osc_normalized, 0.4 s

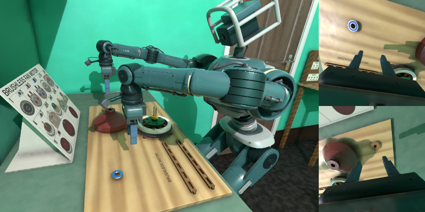R 569 -273 140, 0 1 -100, -2 -100 -1, 60. L 517 142 101, 0 1 -100, 0 -100 -1, 51. Base. Camera 611 671 431, -31 -87 -38, -95 31 5

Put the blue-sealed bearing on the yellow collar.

[0.000, 0.000, 0.000, 0.000, 0.000, 0.000, -0.10, 0.287, 0.375, -0.206, 0.000, 0.000, 0.000, 0.07, 0.000, 0.000, 0.000]
